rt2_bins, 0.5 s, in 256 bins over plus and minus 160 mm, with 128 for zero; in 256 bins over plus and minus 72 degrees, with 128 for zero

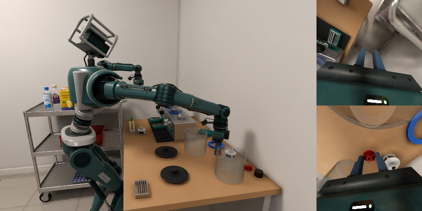R 498 -547 53, 0 0 -100, 85 52 0, 36. L 458 314 213, -1 0 -100, 1 100 0, 22. Base. Camera -182 -1109 504, 49 83 -25, 86 -51 0

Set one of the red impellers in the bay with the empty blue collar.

0 135 167 208 128 128 150 196 128 128 128 128 128 128 204 128 128 128
